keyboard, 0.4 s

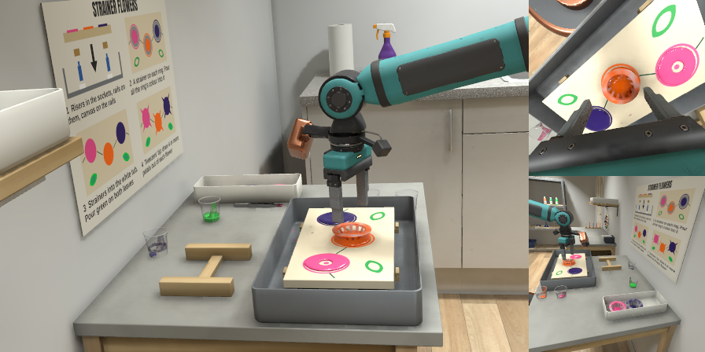R 133 434 1181, 0 100 1, -58 1 -81, 91. Camera 550, -2 29 96, 100 8 0

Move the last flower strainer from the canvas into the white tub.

> s3 q1
